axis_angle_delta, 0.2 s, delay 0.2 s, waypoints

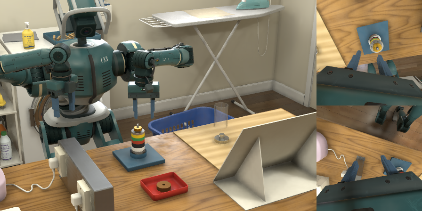R 401 -199 206, 0 -1 -100, -50 87 -1, 66. L 495 68 173, 0 0 -100, -43 -90 0, 47. Base. Camera 2027 -637 902, -83 41 -38, 45 89 0

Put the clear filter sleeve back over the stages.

right position: 0.0 0.0 0.0; rotation: -0.14 -0.09 -0.99 0.7
left position: -2.1 9.3 -0.5; rotation: 0.00 0.03 1.00 15.7; gripper: 7.6
base: -0.1 0.0 0.0
